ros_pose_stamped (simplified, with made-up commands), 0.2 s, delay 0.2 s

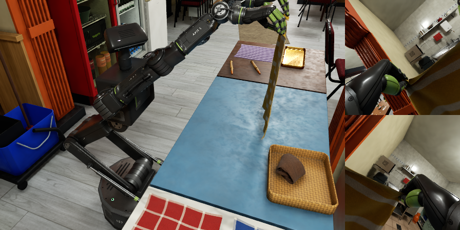R 694 -15 1326, 76 -1 -65, 65 -1 76, 0, tips 15 45 123, 22 51 126, 4 48 126, -12 47 122, -27 49 109. L 693 202 1324, 76 1 -65, -65 -1 -76, 0, tips 15 -41 123, 22 -53 126, 5 -45 124, -13 -47 122, -28 -49 109. Base. Camera 712 -1062 1661, -32 75 -58, 93 37 -3
right_pose: {position: {x: 0.6944, y: -0.0146, z: 1.3262}, orientation: {x: 0.646, y: 0.637, z: 0.295, w: 0.300}}
right_gripper: {position: 0.0000}
right_thumb: {thumb_x: 0.0145, thumb_y: 0.0450, thumb_z: 0.1235}
right_index: {index_x: 0.0222, index_y: 0.0512, index_z: 0.1260}
right_middle: {middle_x: 0.0045, middle_y: 0.0482, middle_z: 0.1263}
right_ring: {ring_x: -0.0124, ring_y: 0.0467, ring_z: 0.1215}
right_little: {little_x: -0.0272, little_y: 0.0489, little_z: 0.1091}
left_pose: {position: {x: 0.6931, y: 0.2020, z: 1.3238}, orientation: {x: -0.645, y: 0.637, z: -0.297, w: 0.299}}
left_gripper: {position: 0.0000}
left_thumb: {thumb_x: 0.0152, thumb_y: -0.0406, thumb_z: 0.1228}
left_index: {index_x: 0.0225, index_y: -0.0527, index_z: 0.1264}
left_middle: {middle_x: 0.0049, middle_y: -0.0449, middle_z: 0.1245}
left_ring: {ring_x: -0.0126, ring_y: -0.0470, ring_z: 0.1218}
left_little: {little_x: -0.0279, little_y: -0.0491, little_z: 0.1091}
base: {forward: 0.0000, left: 0.0000, turn_left: 0.000}

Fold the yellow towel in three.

right_pose: {position: {x: 0.6942, y: -0.0146, z: 1.3262}, orientation: {x: 0.646, y: 0.637, z: 0.295, w: 0.300}}
right_thumb: {thumb_x: 0.0213, thumb_y: 0.0843, thumb_z: 0.0978}
right_index: {index_x: 0.0178, index_y: 0.0242, index_z: 0.1119}
right_middle: {middle_x: 0.0054, middle_y: 0.0341, middle_z: 0.1176}
right_ring: {ring_x: -0.0124, ring_y: 0.0470, ring_z: 0.1215}
right_little: {little_x: -0.0271, little_y: 0.0495, little_z: 0.1091}
left_pose: {position: {x: 0.6931, y: 0.2021, z: 1.3238}, orientation: {x: -0.645, y: 0.637, z: -0.297, w: 0.299}}
left_thumb: {thumb_x: 0.0212, thumb_y: -0.0777, thumb_z: 0.1008}
left_index: {index_x: 0.0176, index_y: -0.0235, index_z: 0.1110}
left_middle: {middle_x: 0.0049, middle_y: -0.0353, middle_z: 0.1181}
left_ring: {ring_x: -0.0126, ring_y: -0.0472, ring_z: 0.1218}
left_little: {little_x: -0.0278, little_y: -0.0500, little_z: 0.1091}
